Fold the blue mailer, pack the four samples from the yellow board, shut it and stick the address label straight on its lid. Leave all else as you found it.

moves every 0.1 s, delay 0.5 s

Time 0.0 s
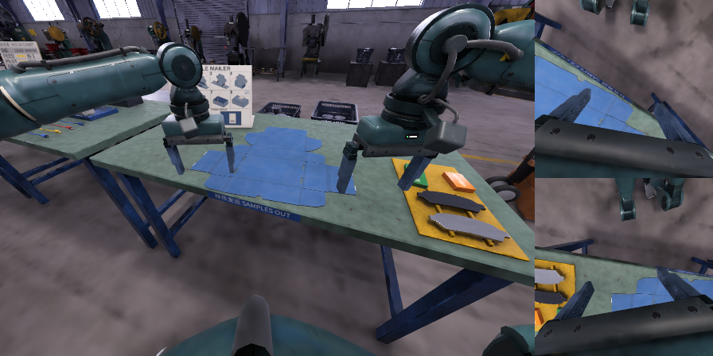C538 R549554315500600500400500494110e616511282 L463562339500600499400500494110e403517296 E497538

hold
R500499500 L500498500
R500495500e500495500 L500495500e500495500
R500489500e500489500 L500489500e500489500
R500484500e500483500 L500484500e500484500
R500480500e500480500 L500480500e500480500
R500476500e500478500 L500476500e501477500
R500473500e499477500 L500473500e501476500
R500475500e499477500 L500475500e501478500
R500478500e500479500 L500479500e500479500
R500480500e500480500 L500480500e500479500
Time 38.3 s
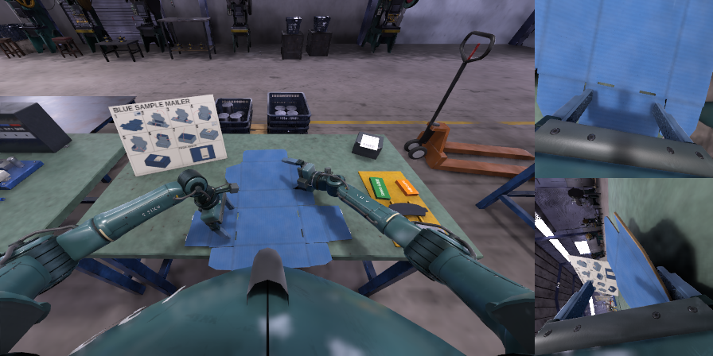C546 R520629388431531565530595487109e585589287 L466638332534594501503500400104e395582278 E500546

L493509500
L500509499
R498501499501499500500 L500510500500500500500
R497494494507498499500 L500512500
R497485490514497499500 L500516500
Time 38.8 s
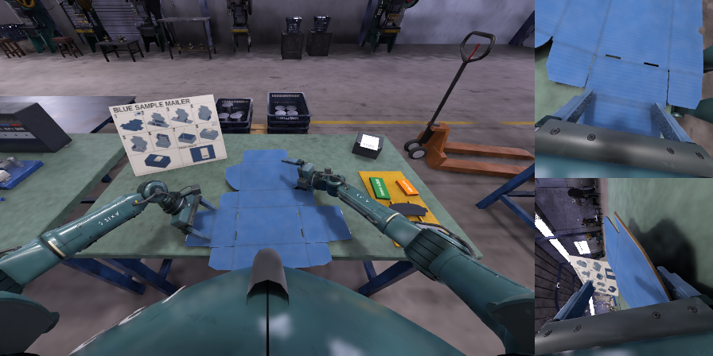C546 R520629388431531565530595487110e585589287 L450640332557582502503500400104e385578266 E500546

R497482488518496497500
R496484487518494495500
R495486486518494494500 L500516500
R495487484518494494500
R496490483518494495500
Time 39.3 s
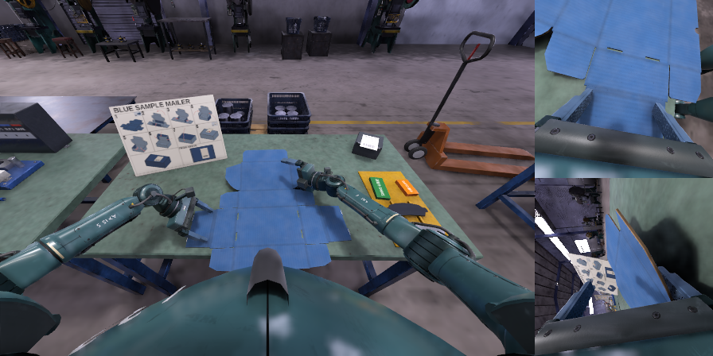C546 R519628388430529565531595491110e585590286 L448642332560580502503500400104e385580265 E500546

R496492482518494495500
R497494481517494494500
R497495480517494494500
R498496481518495495500
R498497480518495496500
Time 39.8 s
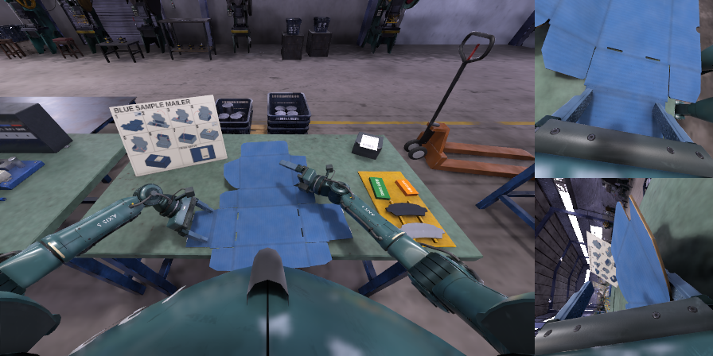C546 R517619380426514565538589525110e586597277 L448643332560580501503499400104e385580266 E500546

R500497479518494497500
R501497478517493498500
R502499478518493498500
R502500479518493498500 L499516500
R502502480517491498500
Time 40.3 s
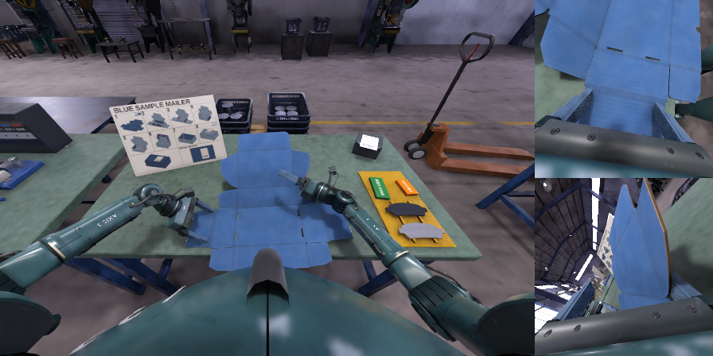C546 R516615370420501560543571556110e584602267 L448642332560580501503499400104e385580266 E500546

R503503482515489497500
R504504483514488496500
R504504484513487496500
R504505485513486495500
R504506486513486494500
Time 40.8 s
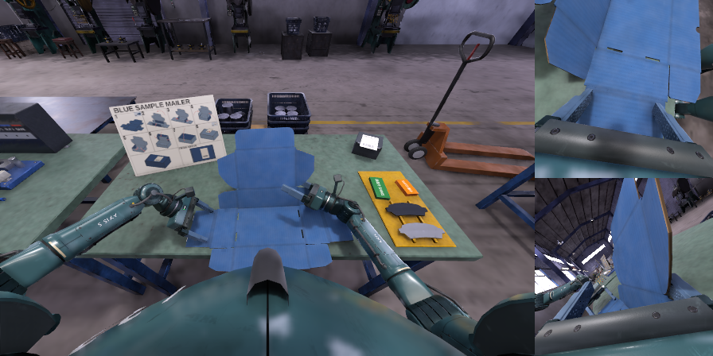C546 R518614358413487548538546580110e581606260 L448642332560580501502499400104e385580266 E500546

R504507486513487493500
R505507486513487492500
R504508486513486493500
R504508486512486494500
R504509487512486494500
